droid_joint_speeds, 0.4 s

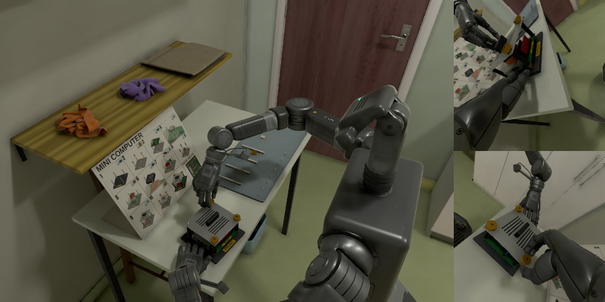R joints 87 31 -88 87 108 -59 -44, 489 -33 99, 0 -1 -100, -4 100 -1, 28, tips 15 25 124, 23 68 125, 7 68 125, -10 39 65, -21 39 58. L joints 39 60 -54 114 71 -45 -31, 426 194 -10, 20 0 -98, -35 93 -7, 30, tips 55 -104 74, 27 -143 96, 5 -154 102, -18 -145 97, -40 -123 85. Torso joints 249. Base. Camera 43 653 990, 37 -67 -64, -87 -49 0

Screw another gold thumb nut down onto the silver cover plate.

[-0.02, -0.61, 0.12, -1.00, 0.37, -1.24, -1.89, 0.70, 0.000, 0.000, 0.000, 0.000, 0.000, 0.000, 0.000, 0.000, 0.000, 0.000, 0.003, 0.001, -0.001, 0.000, 0.004, 0.00, 0.00, 0.00, -0.01, 0.00, 0.01, 0.00, 0.85, 0.000, 0.000, 0.000, -0.001, 0.002, 0.003, 0.001, 0.003, 0.000, 0.000, 0.000, 0.000, 0.000, 0.000, 0.000, 0.003, 0.000, 0.000, 0.000]
